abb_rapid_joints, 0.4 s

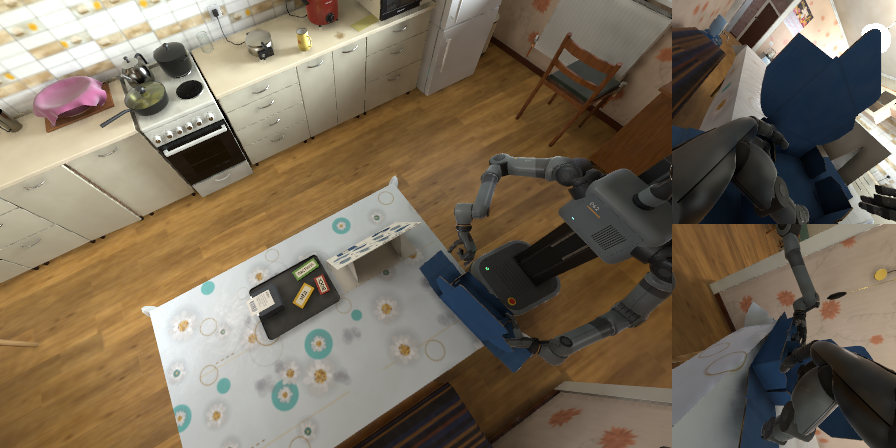R joints 15 55 -18 115 88 -57 -81, 556 -173 103, 55 20 -81, -19 98 11, 47, tips 17 3 124, 27 90 125, 6 44 75, -13 41 67. L joints 1 22 -2 100 90 -49 24, 567 136 75, 3 -99 -11, -99 -4 13, 56, tips 16 5 121, 27 -90 125, 6 -44 75, -13 -40 67. Torso joints 594. Base. Camera 1182 34 1403, -13 -43 -89, -90 42 -7
T_ROB_R: MoveAbsJ [14.6,54.7,-18.0,115.5,88.0,-56.6,-81.0], vmax, fine, tool0;
T_ROB_R: g_MoveTo 47.3;
T_ROB_R: Set_thumb [16.6,3.1,123.6];
T_ROB_R: Set_index [27.5,89.9,125.2];
T_ROB_R: Set_middle [5.6,43.8,75.1];
T_ROB_R: Set_ring [-13.1,40.5,67.0];
T_ROB_L: MoveAbsJ [1.2,21.8,-2.1,100.0,90.3,-49.0,24.1], vmax, fine, tool0;
T_ROB_L: g_MoveTo 55.7;
T_ROB_L: Set_thumb [16.5,5.4,120.6];
T_ROB_L: Set_index [27.5,-89.6,125.0];
T_ROB_L: Set_middle [5.6,-44.0,75.2];
T_ROB_L: Set_ring [-13.1,-40.0,66.8];
Set_torso [594.5];
Set_base [0.0,0.0,0.0];

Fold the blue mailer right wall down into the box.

T_ROB_R: MoveAbsJ [-1.7,52.2,-11.6,117.5,88.7,-42.8,-105.7], vmax, fine, tool0;
T_ROB_R: g_MoveTo 34.9;
T_ROB_R: Set_thumb [17.2,14.6,123.7];
T_ROB_R: Set_index [26.4,79.8,125.2];
T_ROB_R: Set_middle [5.6,43.9,72.4];
T_ROB_R: Set_ring [-13.1,40.3,64.5];
T_ROB_L: MoveAbsJ [1.5,20.4,-2.6,98.4,90.8,-48.5,21.0], vmax, fine, tool0;
T_ROB_L: g_MoveTo 57.6;
T_ROB_L: Set_thumb [0.6,6.2,117.8];
T_ROB_L: Set_index [27.4,-91.0,125.0];
T_ROB_L: Set_middle [5.6,-43.6,75.1];
T_ROB_L: Set_ring [-13.1,-40.0,66.9];
